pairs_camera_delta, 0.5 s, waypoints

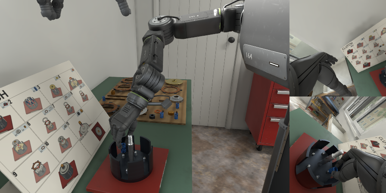R -62 136 560, -14 90 41, -63 24 -73, 4, tips 13 27 104, 13 51 105, 5 38 54, -9 35 49, -18 35 44. L -77 -121 273, 3 92 38, 100 -5 4, 81, tips 13 10 103, 18 -89 104, 3 -90 105, -11 -90 102, -24 -88 86. Base. Camera 410, -3 -92 -38

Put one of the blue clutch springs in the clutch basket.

R: position x=+0 y=+14 z=+6 rotation rx=-0.1 ry=+0.0 rz=+0.1 grip=-4 thumb thumb_x=+0 thumb_y=+6 thumb_z=-2 index index_x=+1 index_y=-6 index_z=-2 middle middle_x=+0 middle_y=+0 middle_z=+0 ring ring_x=+0 ring_y=-1 ring_z=+0 little little_x=+0 little_y=+0 little_z=+0 | L: position x=+0 y=+0 z=+0 rotation rx=+0.0 ry=+0.0 rz=+0.1 | base forward=+0 left=+0 turn_left=+0.0
